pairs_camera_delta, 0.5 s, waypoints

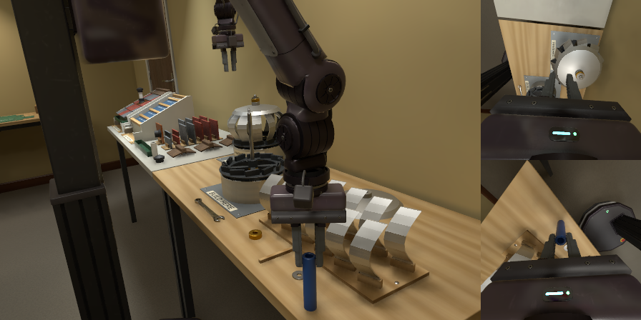R 112 159 576, 8 95 29, -99 4 15, 21. L -39 -350 1349, 8 96 28, 88 -20 42, 22. Base. Camera 1183, -8 -95 -29

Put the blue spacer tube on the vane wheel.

R: position x=-1 y=+0 z=+0 grip=-11 | L: position x=+0 y=+0 z=+0 | base forward=+0 left=+0 turn_left=+0.0
